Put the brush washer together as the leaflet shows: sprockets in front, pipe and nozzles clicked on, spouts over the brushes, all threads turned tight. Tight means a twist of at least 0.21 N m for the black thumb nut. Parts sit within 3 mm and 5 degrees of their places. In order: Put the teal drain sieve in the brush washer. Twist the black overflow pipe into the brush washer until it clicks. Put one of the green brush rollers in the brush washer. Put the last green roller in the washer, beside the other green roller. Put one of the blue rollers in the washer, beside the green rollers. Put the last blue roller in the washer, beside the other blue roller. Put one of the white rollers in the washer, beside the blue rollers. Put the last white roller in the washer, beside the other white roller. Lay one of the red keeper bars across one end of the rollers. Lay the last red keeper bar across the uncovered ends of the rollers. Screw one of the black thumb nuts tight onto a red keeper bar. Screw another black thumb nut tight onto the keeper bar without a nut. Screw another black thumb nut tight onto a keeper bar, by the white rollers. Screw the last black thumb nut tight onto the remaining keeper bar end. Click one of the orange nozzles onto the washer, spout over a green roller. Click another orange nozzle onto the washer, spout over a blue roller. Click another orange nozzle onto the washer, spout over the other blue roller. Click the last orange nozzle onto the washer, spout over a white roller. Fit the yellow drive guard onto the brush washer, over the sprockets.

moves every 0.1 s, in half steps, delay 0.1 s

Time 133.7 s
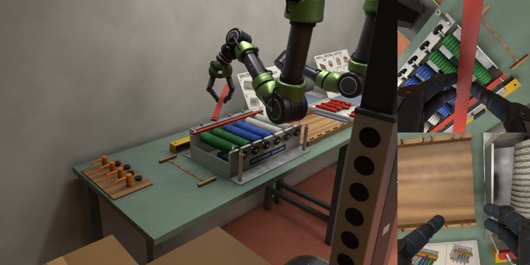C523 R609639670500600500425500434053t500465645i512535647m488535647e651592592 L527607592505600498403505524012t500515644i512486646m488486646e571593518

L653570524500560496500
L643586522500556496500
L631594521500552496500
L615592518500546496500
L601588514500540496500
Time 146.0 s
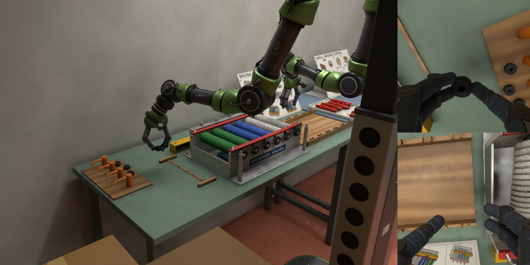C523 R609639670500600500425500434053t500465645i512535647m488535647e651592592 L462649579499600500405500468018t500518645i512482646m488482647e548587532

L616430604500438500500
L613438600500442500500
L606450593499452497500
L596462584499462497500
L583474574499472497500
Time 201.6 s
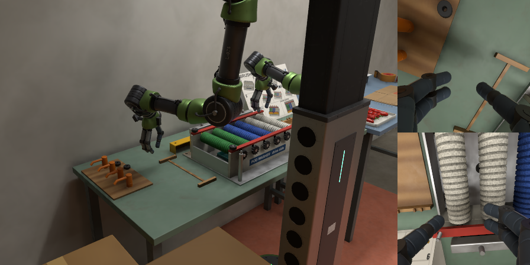C523 R573639661500600500425500434053t500465645i512535647m488535647e614593582 L447655578501600500545500589034t500526645i512475646m488475647e512591522

L394538517501480503500
L410532515499484502500
L429522512499490502500
L444514508501492503500
L465508504501496503500
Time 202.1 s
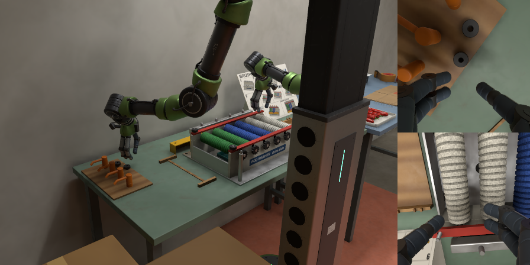C523 R573639660500600500425500434053t500465645i512535647m488535647e615593582 L427663581501600500534500594034t500526645i512475646m488475647e496586529

hold
L496500500
hold
hold
hold
L502512501
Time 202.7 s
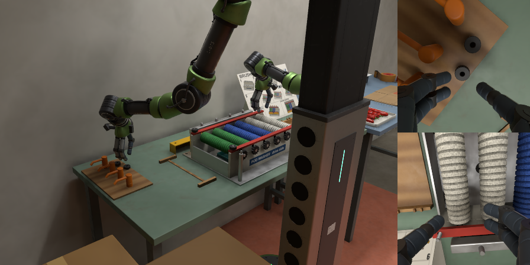C523 R573639660500600500425500434053t500465645i512535647m488535647e615593582 L424664581500600500532500595034t500526645i512475646m488475647e494585530

L502526501
L503540499
L503548499
L503546499
L503540499
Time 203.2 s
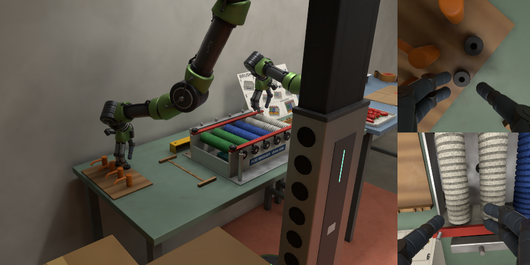C523 R573639660500600500425500434053t500465645i512535647m488535647e614593582 L424671581500600500532500595034t500526645i512475646m488475647e491584531

L503530499
L503522499
L503514499
hold
hold
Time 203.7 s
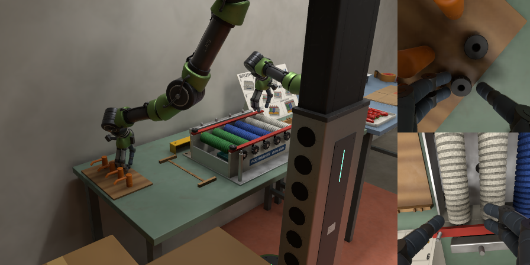C523 R573639660500600500425500434053t500465645i512535647m488535647e615593582 L424676581500600500532500595034t500526645i512475646m488475647e489583532

Lt500497500i500504500m500504500
Lt500490500i500511500m500510500
Lt500497500i500502500m500503500
Lt500499500i500502500m500502500
Lt500499500i500501500m500501500
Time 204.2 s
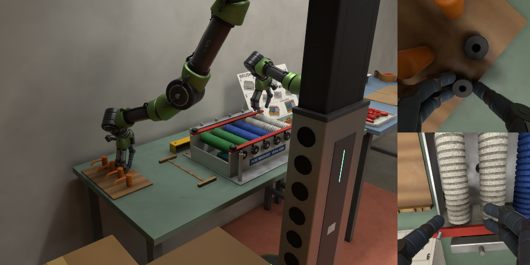C523 R573639660500600500425500434053t500465645i512535647m488535647e615593582 L424676581500600500532500595024t500521645i512480647m488480647e489583532

Lt500493498i500506498m500506498
Lt500489496i500510497m500509497
Lt500487496i500510497m500510497
Lt500489496
hold
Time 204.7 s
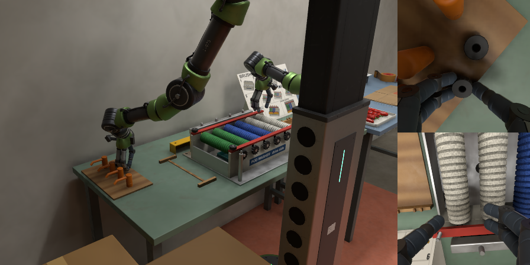C523 R573639660500600500425500434053t500465645i512535647m488535647e615593582 L424676581500600500532500595019t500518644i512482646m488482646e489583532

Li500510497m500510497
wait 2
R524500506 L514482504
R548500515 L528468510
R579500524 L556452522500502500500
R598498530 L585444535500504500500
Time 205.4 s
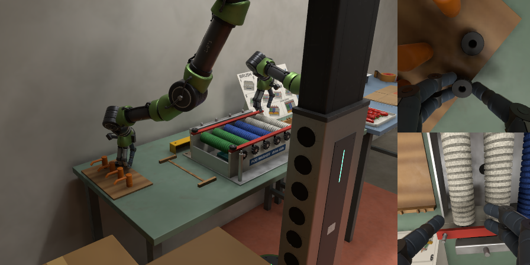C523 R579639662500600500425500434053t500465645i512535647m488535647e615593580 L427672583500600500533500595018t500518644i512482646m488482646e494585531

R600500531 L610434549500506500500
R594500529 L628426557500508500500
R576500525 L637420561500512500500
R560498518 L643420561500512500500
R539498511 L645420562501514498500
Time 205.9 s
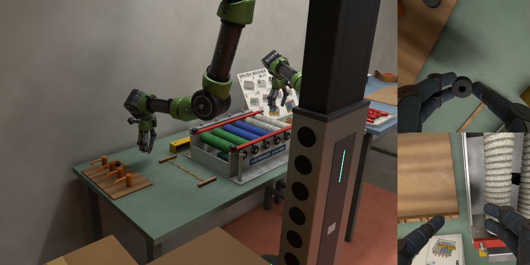C523 R596639668499600500425500434053t500465645i512535647m488535647e615592577 L451658594499600500538500592018t500518644i512482646m488482646e513591526

L645422562501514498500
L645422562501516498500
R503500499 L645422562501516498500
L645424562499516497500
L647426563499516497500
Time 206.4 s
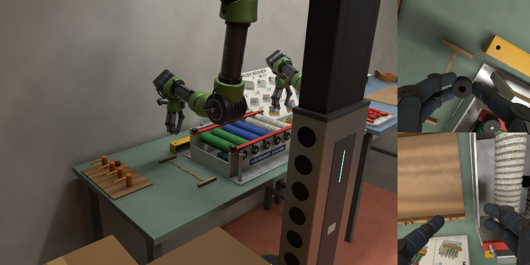C523 R599639669500600500425500434053t500465645i512535647m488535647e615592576 L480642607499600500547501588018t500518644i512482646m488482646e522592522

L649432564501516498500
L651434565501516498500
L653438565501514498500
L652442567501514498500
L650452566501512498500
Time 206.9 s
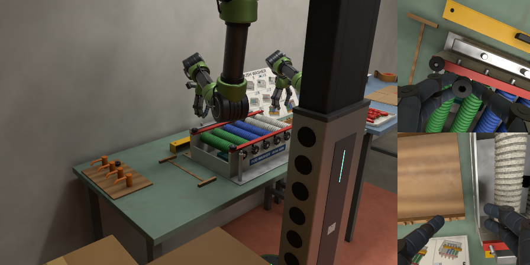C523 R599639669500600500425500434053t500465645i512535647m488535647e615592576 L509630620499600499556501583018t500518644i512482646m488482646e524592525

L644462564501512498500
L634478557501510498500
L622492552501508498500
L601510543501506498500
L582524532
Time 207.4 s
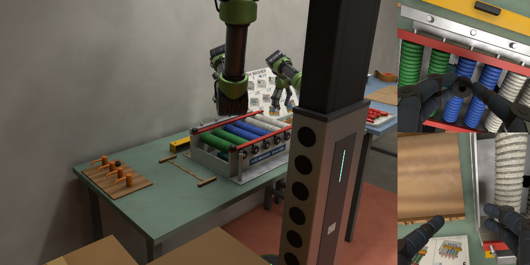C523 R599639669500600500425500434053t500465645i512535647m488535647e615592576 L535626632499600499562501579018t500518644i512482646m488482646e527590535

L558534521
L540536513501502498500
R499498497 L521526507
hold
L503504499
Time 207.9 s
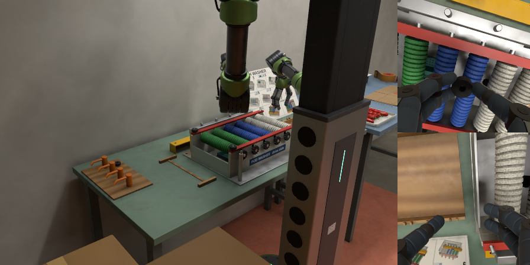C523 R599639669500600500425500434053t500465645i512535647m488535647e615592576 L544632636500600499563501578018t500518644i512482646m488482646e529590538

hold
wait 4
L500498496
L498498495
hold
L499498497
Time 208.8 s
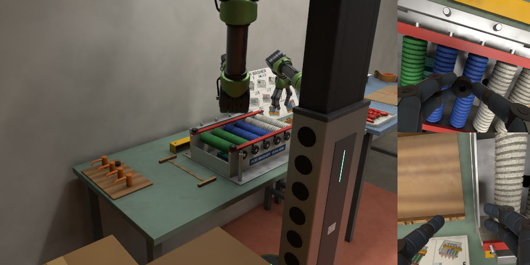C523 R599639669500600500425500434053t500465645i512535647m488535647e615592577 L544632636500600499563500578018t500518644i512482646m488482646e529590537

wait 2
B498498500
B493491500
B485482500
B476472500
B469464500
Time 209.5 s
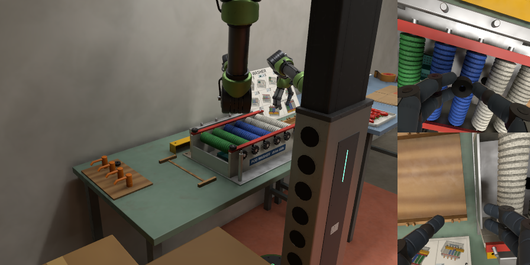C523 R603639669501600500425501434053t500465645i512535647m488535647e624592576 L549632636501600499563500578018t500518644i512482646m488482646e537590537

B464457500
B460453500
B458450500
B457450500
B459451500
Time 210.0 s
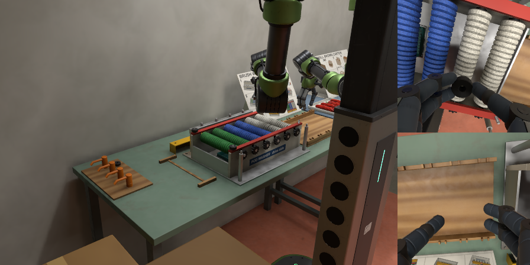C523 R636639669500600500425500434053t500465645i512535647m488535647e656592577 L582632636500600499563500578018t500518644i512482646m488482646e570590538

B462454501
B466459501
B471467500
B479476499
B487485500
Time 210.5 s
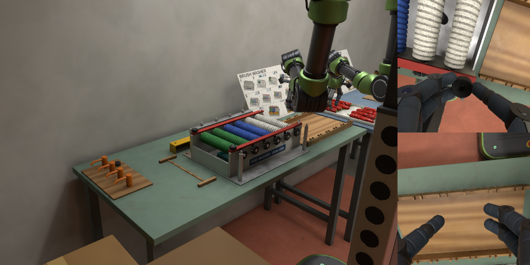C523 R665639670499600500425500434053t500465645i512535647m488535647e682592577 L610632637500600499563501578018t500518644i512482646m488482646e595590538

hold
hold
Lt500491497m500510496
hold
hold
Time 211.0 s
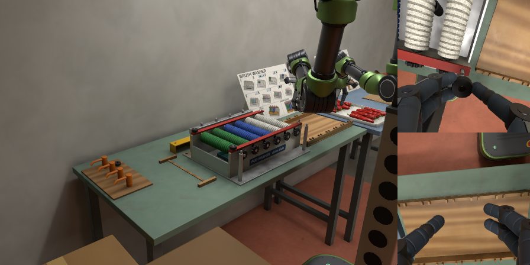C523 R666639670500600500425500434053t500465645i512535647m488535647e683592577 L611632636500600499563500578018t500518644i512482646m488483646e597590538

hold
hold
hold
hold
L497502497
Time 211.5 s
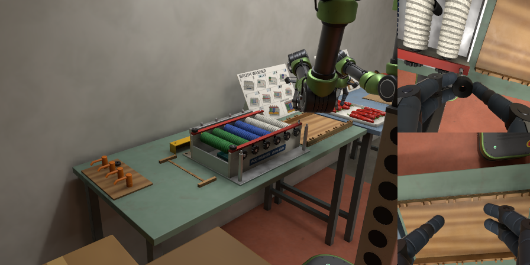C523 R667639670500600500425500434053t500465645i512535647m488535647e683592577 L613632636500600499563501578018t500518645i512483646m488483646e597590538

L500512496
L501526492
L503532493
L501532492
L500522496
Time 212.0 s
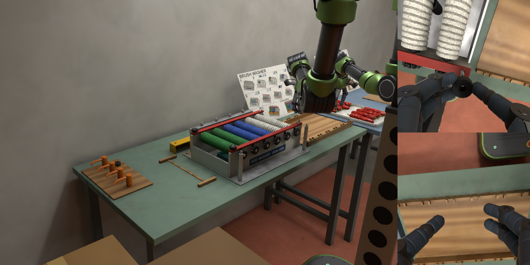C523 R667639670500600500425500434053t500465645i512535647m488535647e683592577 L612636636500600499563501578018t500518645i512483646m488483646e597590537

hold
hold
hold
L501500498502500501500
hold
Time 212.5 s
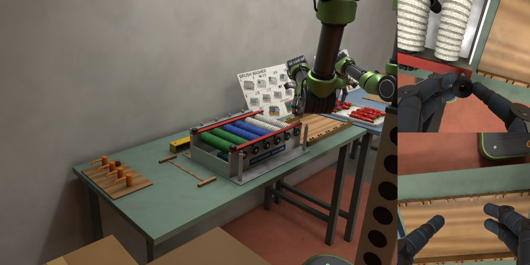C523 R667639670500600500425500434053t500465645i512535647m488535647e683592577 L612638636500600499563500578018t500518645i512483646m488483646e597590536

hold
hold
L500500496
L500506496
L500510496
L500514496
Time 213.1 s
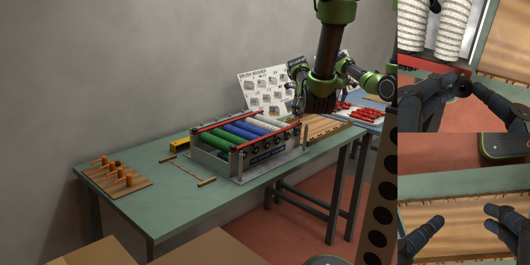C523 R667639670500600500425500434053t500465645i512535647m488535647e683592577 L612639636500600500563500578018t500518645i512483646m488483646e597590536

L500514496499500502500
L502514496
L502514496
L502514496
L500514496502500501500
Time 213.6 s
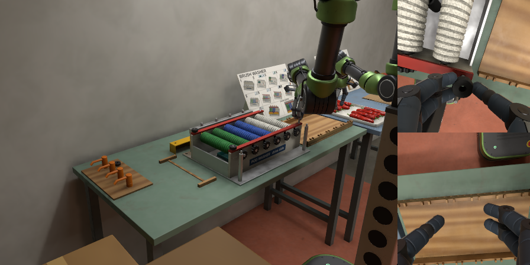C523 R667639670500600500425500434053t500465645i512535647m488535647e683592577 L613642635499600499563501578018t500518645i512483646m488483646e598590536

L499514497
L499514497
L501514498
L501512498
L501508498
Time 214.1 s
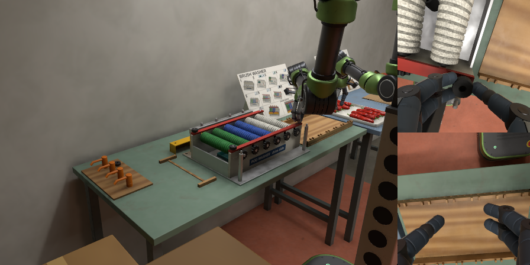C523 R667639670500600500425500434053t500465645i512535647m488535647e683592577 L612645635499600500563501578018t500518645i512483646m488483646e598591535

Lt500490497m500508498
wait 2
L501500498t500493498i500506498m500506498
L501498498501500498500t500499500i500502500m500502500
Lt500501500i500499500m500499500
L502498496499500497500t500503500i500498500m500498500
L500498496495500502500t500504500i500497500m500497500
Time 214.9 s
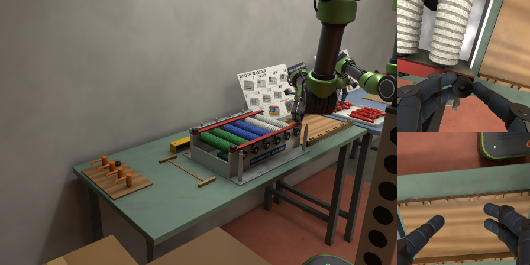C523 R667639670500600500425500434053t500465645i512535647m488535647e683592577 L612645635499600500563500578021t500520645i512481647m488481646e597591535

L499496488490500507500i500497500m500497500
L505496469490500507500i500497500
L512496448t500501500m500498500
L502498437i500498500m500498500
L483500440
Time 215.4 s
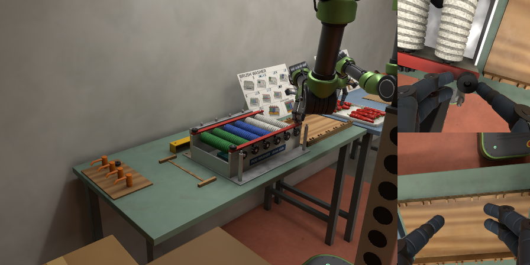C523 R667639670500600500425500434053t500465645i512535647m488535647e683592577 L614645631497600495563506578031t500526645i512477646m488478646e598591532

L455500463
L441500489
L445500520
L458500545
L488500556t500503501
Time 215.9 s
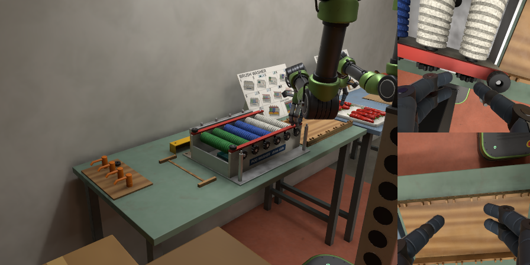C523 R667639669500600500425500434053t500465645i512535647m488535647e683592577 L605645626497600495563506577026t500520644i512476647m488477646e596592530

L517500556t500506502
L540500537t500509503
L558500512t500512503
L564502478t500514503
L560502448t500512502
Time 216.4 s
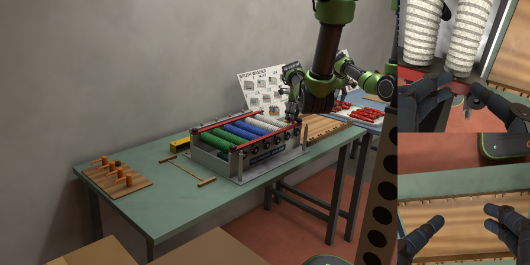C523 R666639670500600500425500434053t500465645i512535647m488535647e683592577 L608644635497600496562505578030t500524645i512476647m488477646e597590536

L527502433
L491498441t500499500
L456500465t500495499
L438502492
L445502521t500495499
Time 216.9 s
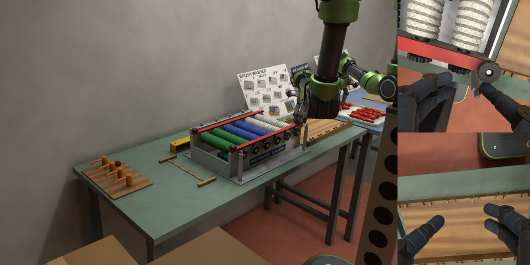C523 R667639669500600500425500434053t500465645i512535647m488535647e683592577 L610645625497600495563506578035t500528646i512476647m488477646e597592528

L457500547t500498500
L489502559
L517500556t500506502
L540500537t500509503
L558500512t500513504
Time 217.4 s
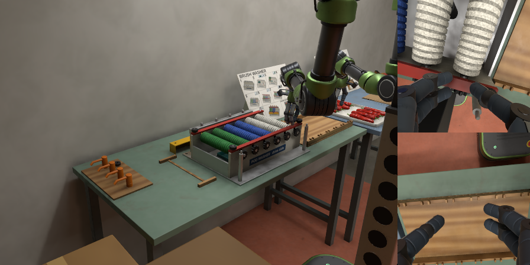C523 R667639670500600500425500434053t500465645i512535647m488535647e683592577 L604645633497600495563506578022t500516643i512476647m488477646e596590536

L564502478t500514504
L558502447t500511502
L525502434
L491498441t500500499
L456500465t500495499
